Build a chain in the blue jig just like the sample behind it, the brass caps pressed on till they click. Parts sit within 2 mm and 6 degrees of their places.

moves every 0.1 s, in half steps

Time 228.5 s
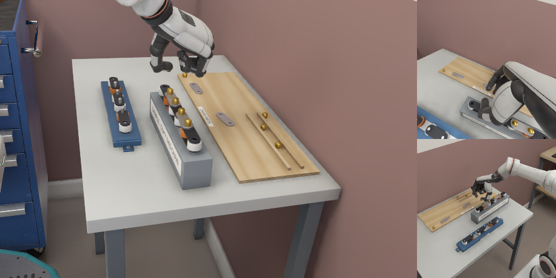C531 R491600489486593533593501537013t524543655i525591657m509562605r486557594l470556584e369525449

R604554536497492495500
R593576533498494493500
R580594528500494494500
R564596523500496494500
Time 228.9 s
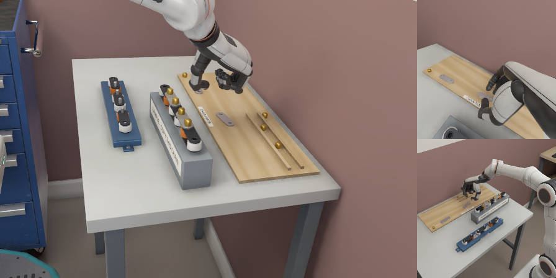C531 R512616497484595529590502543013t524543655i525591657m509562605r486557594l470556584e394532452

R548586515499498496500
R530566510
R514540504
R504520501
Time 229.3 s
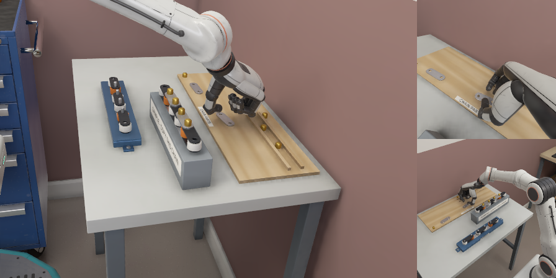C531 R520630500484595528589502545013t524543655i525591657m509562605r486557594l470556584e404538454

hold
hold
R499498498501500498500
hold
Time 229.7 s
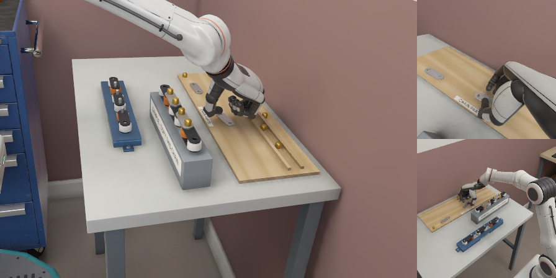C531 R520631500486595528590500544013t524543655i525591657m509562605r486557594l470556584e404538453

hold
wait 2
R496498499
hold
hold
